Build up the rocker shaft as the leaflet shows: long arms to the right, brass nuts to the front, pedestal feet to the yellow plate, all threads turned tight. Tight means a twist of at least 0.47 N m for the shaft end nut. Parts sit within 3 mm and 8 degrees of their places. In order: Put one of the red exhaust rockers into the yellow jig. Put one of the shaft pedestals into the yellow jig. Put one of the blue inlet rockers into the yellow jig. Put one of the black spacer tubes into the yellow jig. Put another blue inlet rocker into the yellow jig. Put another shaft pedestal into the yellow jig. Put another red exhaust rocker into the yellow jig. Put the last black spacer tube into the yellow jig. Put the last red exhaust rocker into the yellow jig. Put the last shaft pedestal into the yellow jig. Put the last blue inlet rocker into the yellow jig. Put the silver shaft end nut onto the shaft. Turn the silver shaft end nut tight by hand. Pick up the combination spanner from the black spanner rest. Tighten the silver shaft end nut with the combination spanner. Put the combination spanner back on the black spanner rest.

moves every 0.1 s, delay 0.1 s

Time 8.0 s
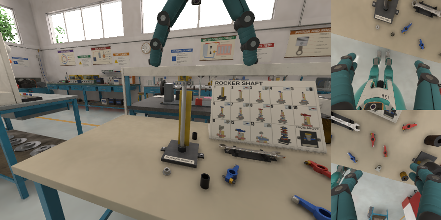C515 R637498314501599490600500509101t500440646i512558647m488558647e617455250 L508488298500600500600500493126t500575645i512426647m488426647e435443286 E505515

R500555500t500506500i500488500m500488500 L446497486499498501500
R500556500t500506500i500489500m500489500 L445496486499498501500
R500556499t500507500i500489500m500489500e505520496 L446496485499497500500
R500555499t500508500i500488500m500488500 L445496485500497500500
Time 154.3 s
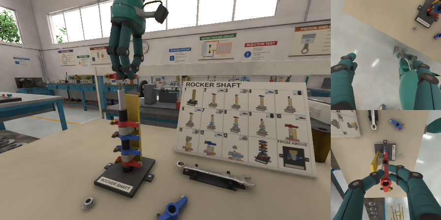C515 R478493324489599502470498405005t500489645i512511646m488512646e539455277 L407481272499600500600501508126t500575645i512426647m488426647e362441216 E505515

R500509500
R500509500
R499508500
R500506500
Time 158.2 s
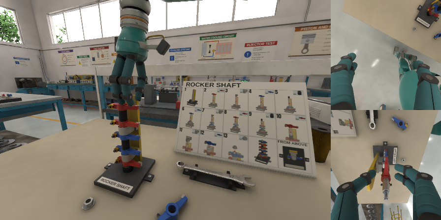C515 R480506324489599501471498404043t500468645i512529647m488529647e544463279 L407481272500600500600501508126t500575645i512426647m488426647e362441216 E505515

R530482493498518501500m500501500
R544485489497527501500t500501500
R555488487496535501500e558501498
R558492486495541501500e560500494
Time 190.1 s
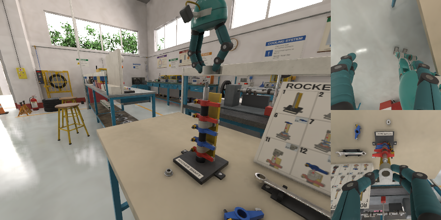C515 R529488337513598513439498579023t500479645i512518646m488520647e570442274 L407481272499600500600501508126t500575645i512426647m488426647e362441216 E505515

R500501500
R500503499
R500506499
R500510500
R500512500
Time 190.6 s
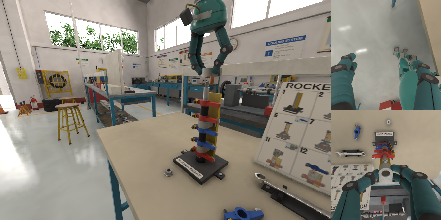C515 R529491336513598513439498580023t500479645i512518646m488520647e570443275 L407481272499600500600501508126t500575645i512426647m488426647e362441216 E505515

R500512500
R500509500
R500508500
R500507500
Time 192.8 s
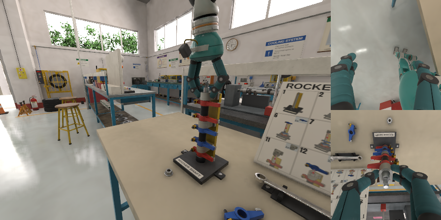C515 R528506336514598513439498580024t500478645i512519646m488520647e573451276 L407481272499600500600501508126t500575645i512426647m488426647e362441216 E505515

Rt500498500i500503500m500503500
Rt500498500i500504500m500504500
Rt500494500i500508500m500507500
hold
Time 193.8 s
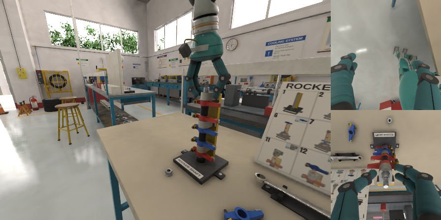C515 R528506336514598513439498580040t500471645i512528647m488528647e573451276 L408481272499600500600501508126t500575645i512426647m488426647e362441216 E505515

R498488498
R496485497499499500500
R493486495499497500500
R489486491498492500500
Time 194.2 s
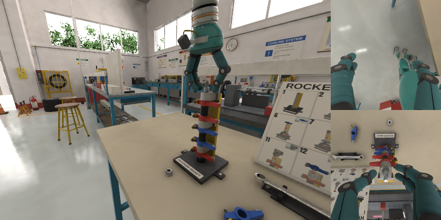C515 R527501335513598512438499578040t500471645i512528647m488528647e572448276 L407481272499600500600501508126t500575645i512426647m488426647e362441216 E505515

R487486488498488500500
R490492490498490499500
R496499491498492499500
R500508488497488500500
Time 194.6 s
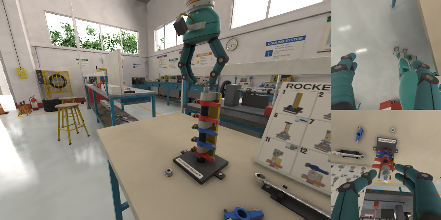C515 R523497330513599511427502568040t500471645i512528647m488528647e571446276 L407481272500600500600501508126t500575645i512426647m488426647e362441216 E505515

R503515484497481500500
R507524479495470500500e524509496
R511529476494461499500
R513531477494458499500
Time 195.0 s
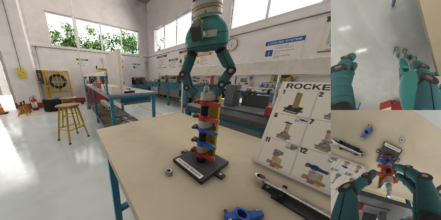C515 R525507322509599510405505531040t500471645i512528647m488528647e581450274 L407481272500600500600500508126t500575645i512426647m488426647e362441216 E505515

R512530479494457500500
R512530481494456501500
R513529481495456501500
R513529481496456501500e522514491
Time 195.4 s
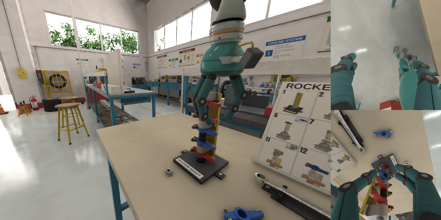C515 R530518314503600506404505474040t500471645i512528647m488528647e590457272 L407481272500600500600500508126t500575645i512426647m488426647e362441216 E505515

R513529481497455501500e521513490
R513530481497455501500e520516489
R514531480498456502500e520517488
R515533479498457503500e521517486
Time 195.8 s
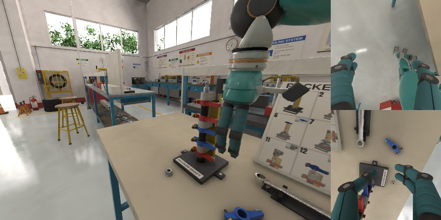C515 R536533304497600503448501415040t500471645i512528647m488528647e601465266 L407481272500600500600500508126t500575645i512426647m488426647e362441216 E505515

R515534478499458503500e520517486
R514531480500464503500
R512529481500472502500
R509520487500482501500
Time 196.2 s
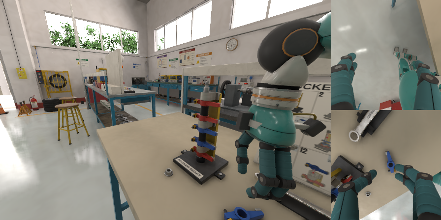C515 R542547295493600499499499400040t500471645i512528647m488528647e609472260 L408481272500600500600501508126t500575645i512426647m488426647e362441216 E505515

R506513492500490501500
R503506496
R500502498500499500500
hold
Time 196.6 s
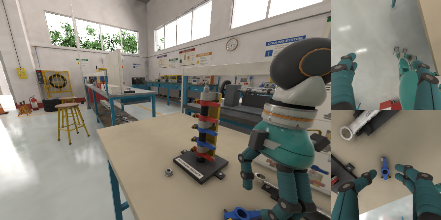C515 R544550293492600499508499400040t500471645i512528647m488528647e611474258 L407481272499600500600501508126t500575645i512426647m488426647e362441216 E505515

R500500500
Rt500504500i500496500m500495499
R501505501t500505500i500495500m500494499
R501511501500501500500i500495500
R502516501t500505500i500495500m500495500
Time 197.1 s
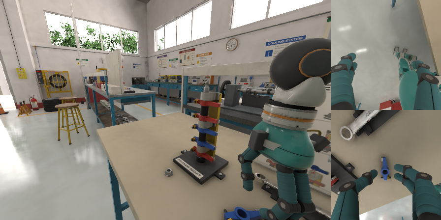C515 R544552293492600499508499400033t500475645i512524647m488524646e611475258 L407481272499600500600501508126t500575645i512426647m488426647e362441216 E505515

R502519502500502500500t500503500i500498500m500498500
R501518501t500509497i500493498m500493498
R500515500t500503499i500497499m500498499
R500510500501500500500t500509497i500492498m500493498
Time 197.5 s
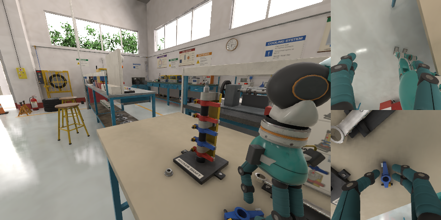C515 R545559294492600499506499400021t500481644i512519646m488519646e610479258 L408481272499600500600501508126t500575645i512426647m488426647e362441216 E505515

R500506500t500500501i500500501m500500501
R500503500t500496502i500502501m500502501
Rt500494502
Ri500503501
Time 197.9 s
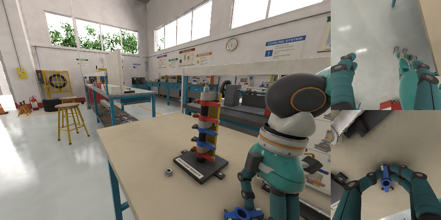C515 R545562294492600499506500400019t500481645i512517646m488518646e610480258 L408481272499600500600501508126t500575645i512426647m488426647e362441216 E505515

Ri500503501
Rt500504501i500498501m500497501
Ri500497501
Rt500505500i500496500m500496500
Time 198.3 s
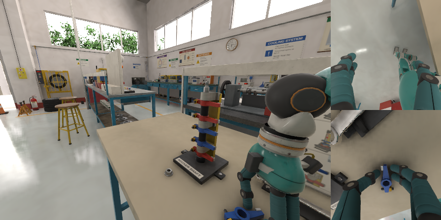C515 R545562294492600499506500400019t500481646i512517646m488518647e610480258 L407481272499600500600501508126t500575645i512426647m488426647e362441216 E505515

Rt500506500i500495500m500494500
Rt500506500i500495500m500494500
Rt500506500i500496500
Rt500501499i500496500m500499499
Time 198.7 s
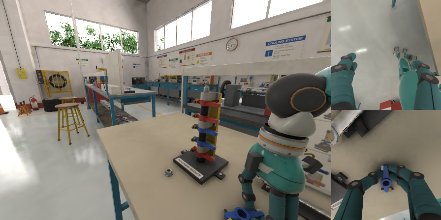C515 R545561294492600499506500400010t500486646i512512646m488514647e610480258 L408481272499600500600501508126t500575645i512426647m488426647e362441216 E505515

Rt500500499i500498500
Rt500513495i500492497m500489496
Rt500524488i500485493m500481492
R500500500t500531482i500478489m500475489
R500497500
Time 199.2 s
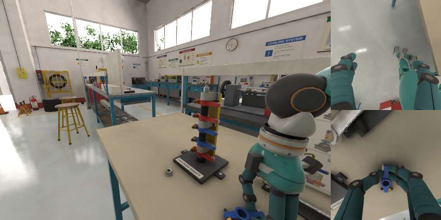C515 R545562294492600499506500400006t500489645i512510646m488513646e610480258 L408481272499600500600501508126t500575645i512426647m488426647e362441216 E505515

R500494500t500527485i500480490m500478490
R500490501t500521489i500485493m500482492
R500487500t500520490
R500486500
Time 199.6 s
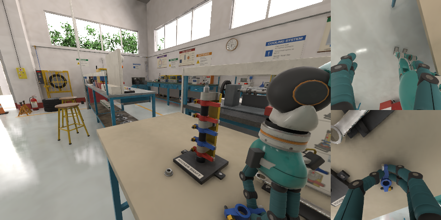C515 R545558294492600499506500400006t500489645i512511646m488513647e610478258 L407480272499600500600501508126t500575645i512426647m488426647e362441216 E505515

R500488500t500523488i500482492m500480491
R500493501t500526485i500480490m500478489
Rt500529483i500478489m500476488
hold
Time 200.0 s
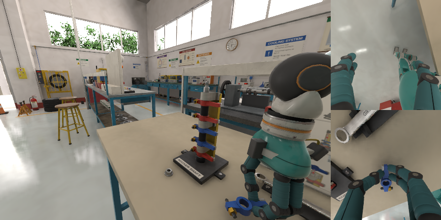C515 R545555294492600499506500400005t500489645i512510646m488513647e611477258 L407481272499600500600501508126t500575645i512426647m488426647e362441216 E505515

Rt500528483
R500498500
R499493501
R498485504
R497471508e497482503
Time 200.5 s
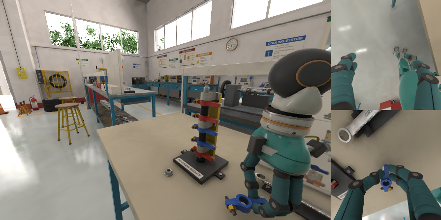C515 R544553294492600499506500400005t500489645i512510646m488513647e611476258 L408481272499600500600501508126t500575645i512426647m488426647e362441216 E505515

R497457513
R496446516
R495441517499501500500
R494438518500504500500
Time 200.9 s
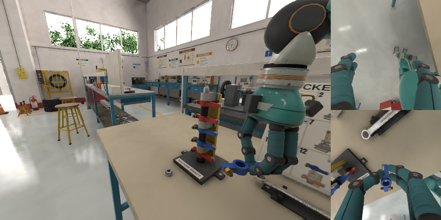C515 R542530301492600499505500400005t500489645i512510646m488513647e608464260 L408481272499600500600501508126t500575645i512426647m488426647e362441216 E505515

R494438519500510500500e488470506
R494439519500522501500e487469505
R493441521500532502500e486471505
R493449523499536502500e483475506
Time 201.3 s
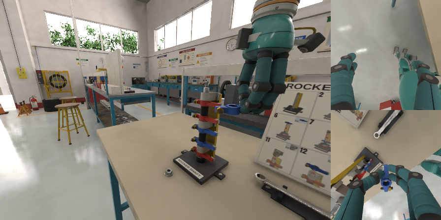C515 R540503309491600502475500403005t500489645i512510646m488513647e603451262 L407481272499600500600501508126t500575645i512426647m488426647e362441216 E505515

R493457524499535502500
R493469524500528502500
R492481524500521502500
R490490532500519501500
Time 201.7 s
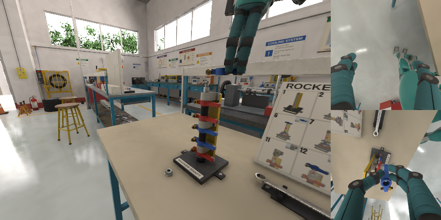C515 R536489320489599505437496422005t500489645i512510646m488513647e595445266 L408481272499600500600501508126t500575645i512426647m488426647e362441216 E505515

R489495536500517501500
R492500525500510501500
R496501511
R499501502501501500500
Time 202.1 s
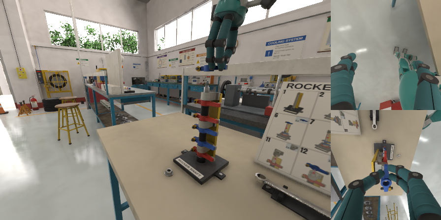C515 R533488330489599505425495434005t500489645i512510646m488513647e586445270 L407481272499600500600501508126t500575645i512426647m488426647e362441216 E505515

R501502500
R501504500501500500500
R500504500
R500503500
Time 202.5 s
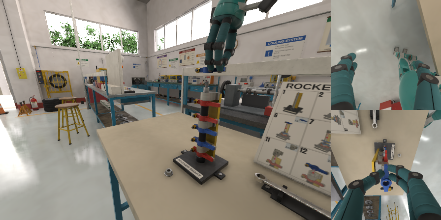C515 R533489331489599507425496434005t500489645i512510646m488513647e586446271 L408481272499600500600501508126t500575645i512426647m488426647e362441216 E505515

hold
hold
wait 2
R500502499499500500500
R500506499
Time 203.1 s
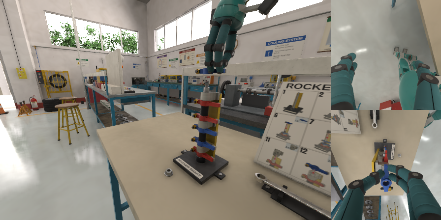C515 R533490331489599506425495434005t500489645i512510646m488513647e586446271 L407481272499600500600501508126t500575645i512426647m488426647e362441216 E505515

R500511499
R500513500
R500511500500500501500
R500509500
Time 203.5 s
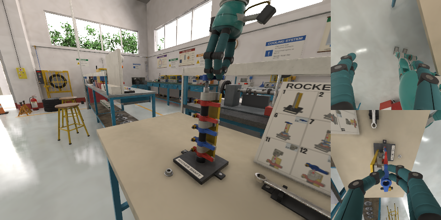C515 R533495330488599505425495434005t500489645i512510646m488513647e587449271 L408481272499600500600501508126t500575645i512426647m488426647e362441216 E505515

R500508500
R500507500
R500505500
R500504500
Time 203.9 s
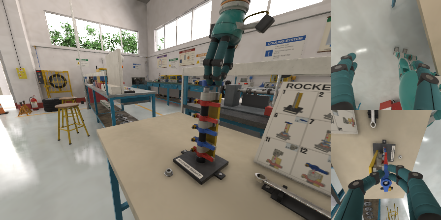C515 R533498330488599506425495434005t500489645i512510646m488513647e587450271 L408481272499600500600501508126t500575645i512426647m488426647e362441216 E505515

R500505500
R500506500
R500506499
R500505499
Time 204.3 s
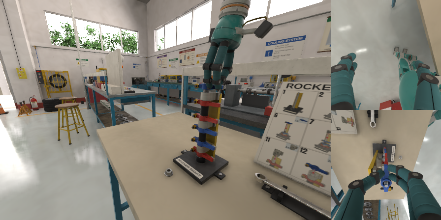C515 R533500330488599506425495434005t500489645i512510646m488513647e588452271 L407481272499600500600501508126t500575645i512426647m488426647e362441216 E505515

R500504500
R500503500
hold
hold
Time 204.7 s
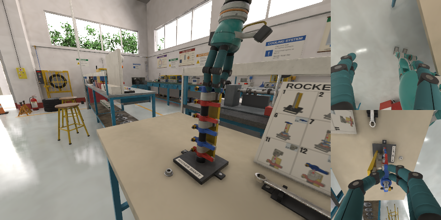C515 R533502331488599505425495434005t500489645i512510646m488513647e588453272 L408481272499600500600501508126t500575645i512426647m488426647e362441216 E505515

R500500499t500522488i500483492m500481492
Rt500508497i500494498m500493498
Rt500499500i500501500m500501500
R500500500t500498500i500502500m500502500
Rt500497500i500503500m500503500
